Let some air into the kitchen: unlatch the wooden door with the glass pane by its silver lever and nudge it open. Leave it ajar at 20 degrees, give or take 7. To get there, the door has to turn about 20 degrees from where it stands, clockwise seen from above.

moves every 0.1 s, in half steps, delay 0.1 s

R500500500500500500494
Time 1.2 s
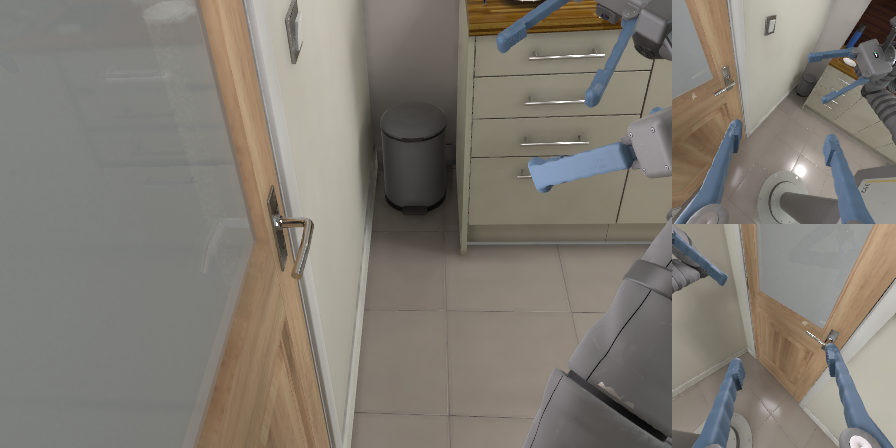C540 R557611444429549450434475570124e631640526 L557603389478563575593490536124e525617298

R490506497504500501500
R473518493510498503481
R447536484519498504500
R420554477526496504469
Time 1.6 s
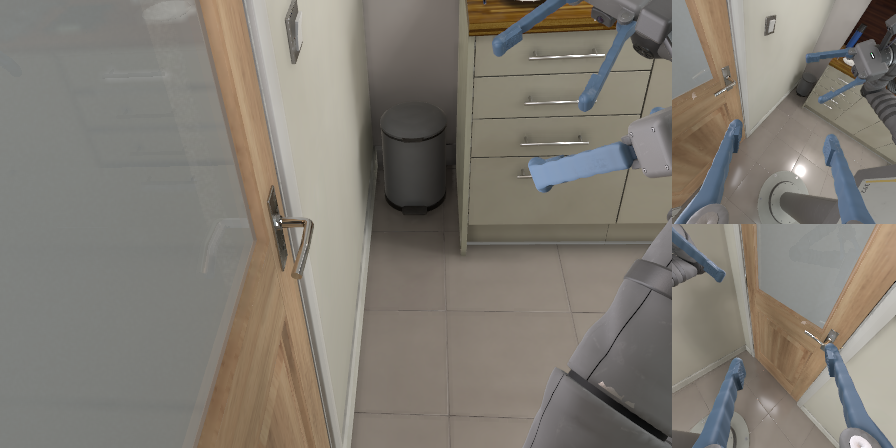C540 R553613443429551452433471569105e629639526 L557603389478563575593490536124e525617298

R401568470533496506500
R391574470535496506487
R389578469537496507500
R389576469536496509487
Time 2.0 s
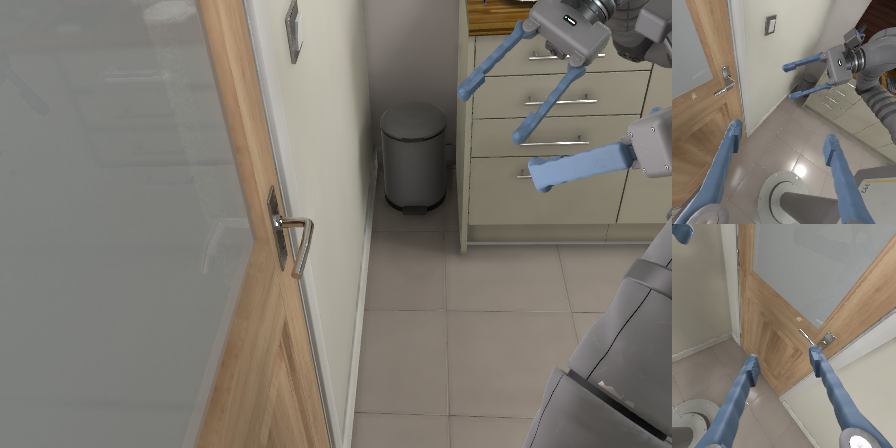C540 R538624439428557460432458561077e620638522 L557603389478563575593490536124e525617298

R389576469536494509500
R389576469536494509486
R388576471537496507500e430502447
R388578471537496507494
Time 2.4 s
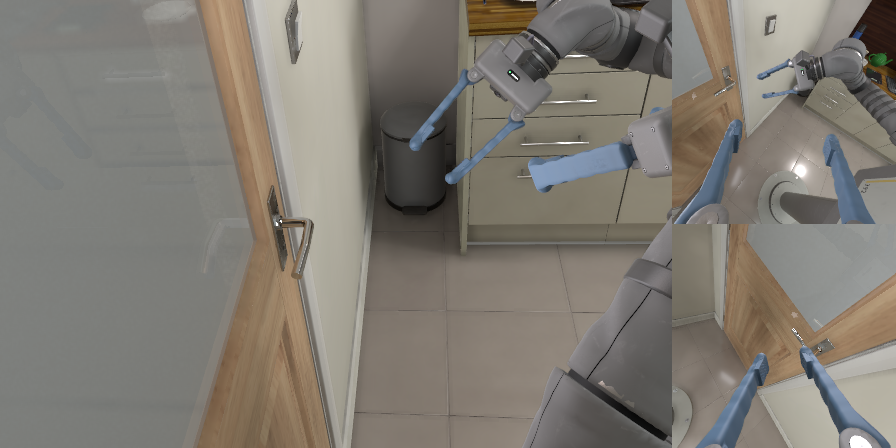C540 R518637434427562470432444548050e609637515 L557603389478563575593490536124e525617298

R388578474537496507500
R388576474536496509500e439486441
R388576474536496509500e441464445
R389578477536496509500e442454441
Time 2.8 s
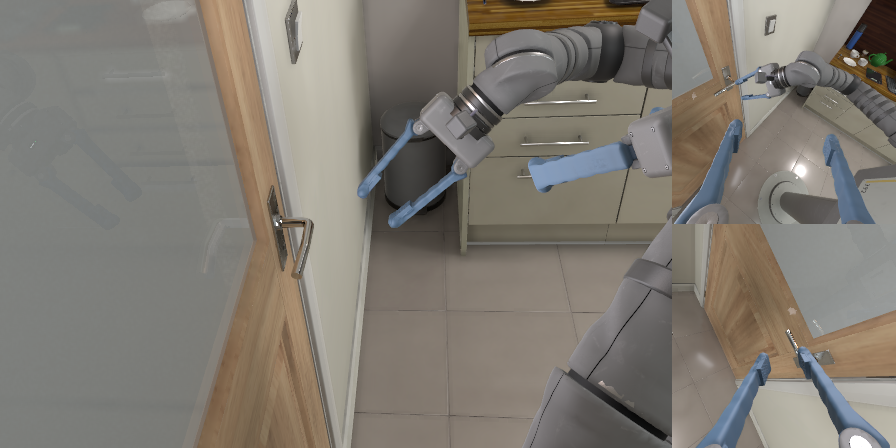C540 R499651429426564481434433532043e597637505 L557603389478563575593490536124e525617298

R392576482537496510500e444452437
R399574486536494509500e446456431
R411564490533496506500e454466434
R425554495525496506500e462480443
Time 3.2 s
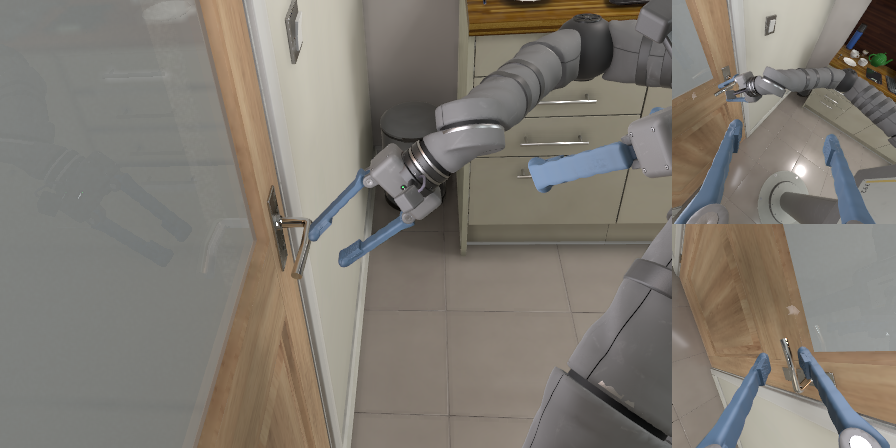C540 R480664426423564493436425514043e587629494 L557603389478563575593490536124e525617298

R442542498516498504500e473490456
R460534501e482494470
R474520501e490496483
hold
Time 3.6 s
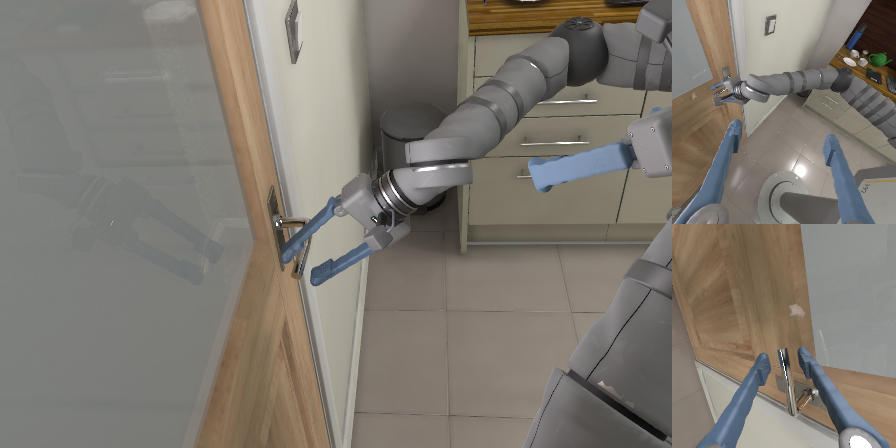C540 R471671426422563498437422506043e581626486 L557603389478563575593490536124e525617298

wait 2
R500500500500500500460
R500500500500500500460
R500500500500500500460
hold
R500500500500500500460
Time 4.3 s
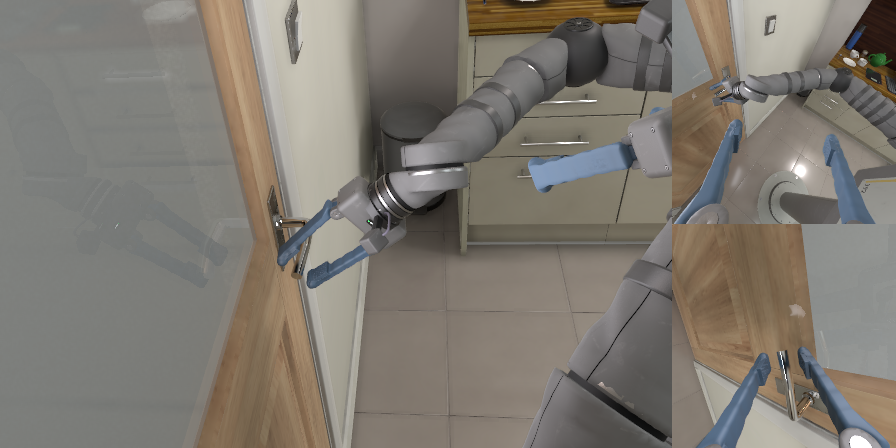C540 R470672426422563498437422506040e580626485 L557603389478563575593490536124e525617298

hold
hold
R500506500506500499500
R499514502514500498500e490482483
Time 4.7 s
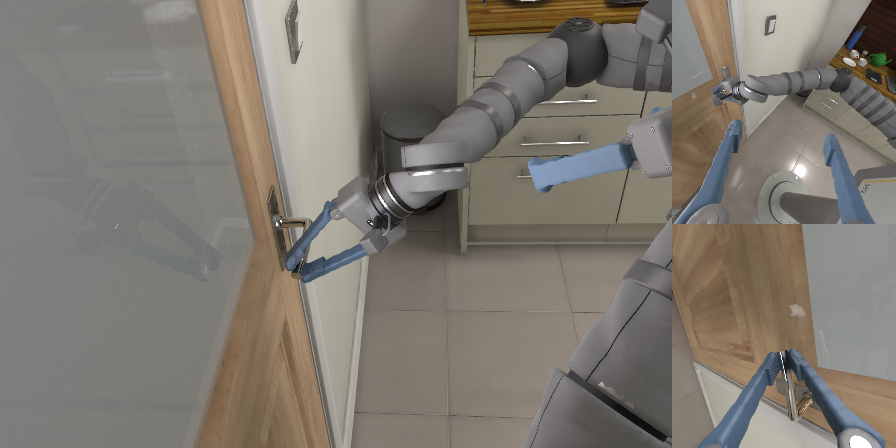C540 R470672426422562498438422506015e580625485 L557603389478563575593490536124e525617298

R500526503527500497500e483458466
R501540506540502496500e475440445
R500546510547502497500e473432429
R501548513550502496500e472440419
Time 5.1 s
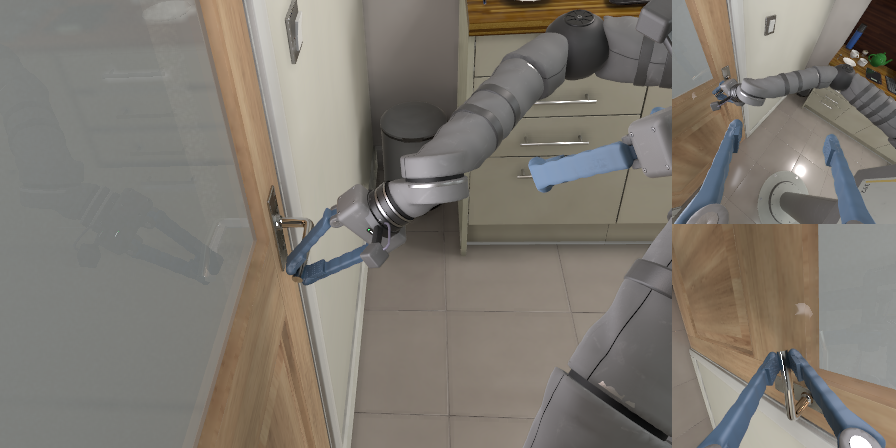C540 R470674426423563506436423496014e578619480 L557603389478563575593490536124e525617298

R500548517550500496500e476460421
R502548521551500495500e478484425
R502548524548500495500e482500433
R504544525544502494500
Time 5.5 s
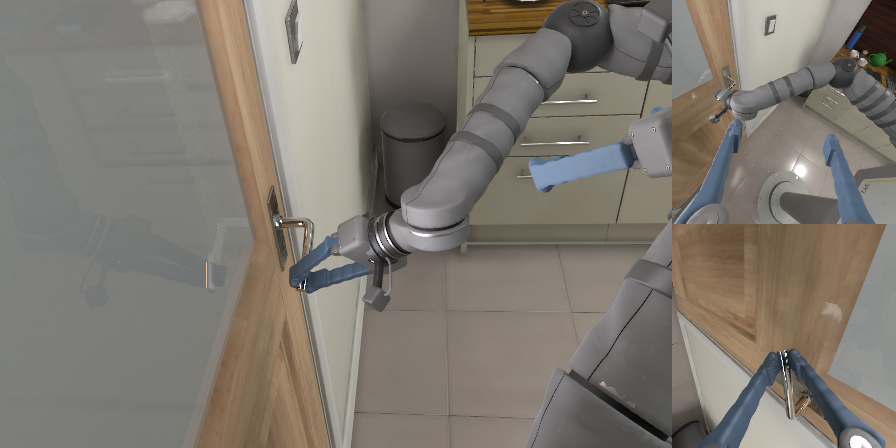C540 R470681428424561525435429474014e574611467 L557603389478563575593490536124e525617298

R511540525536504494500
R525536523531506495500
R543528512517508497500
R564516497500512500500
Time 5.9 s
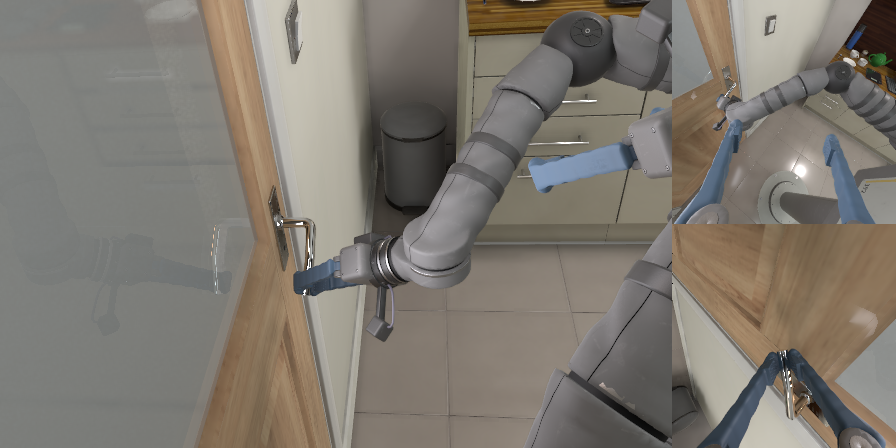C540 R471686431426555539433438459014e572610458 L557603389478563575593490536124e525617298

R580500478480516500500
R593488463466518503500
R599480455458520507500
R601478452457520508500e516458529
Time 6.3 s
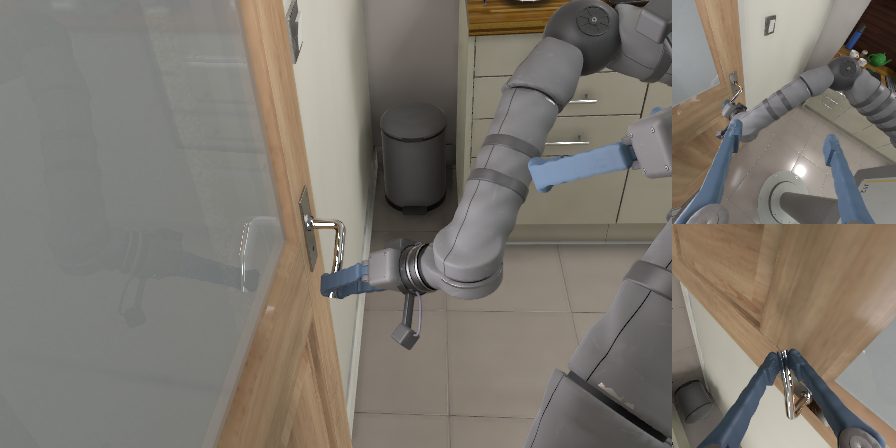C540 R483685427428556541431435468014e573605458 L557603389479563575593490535124e525617298

R599476451457520508500e515456521
R597476451456520510500e517448510
R595476450457518511500e515450503
R595476447459518512500e516446492
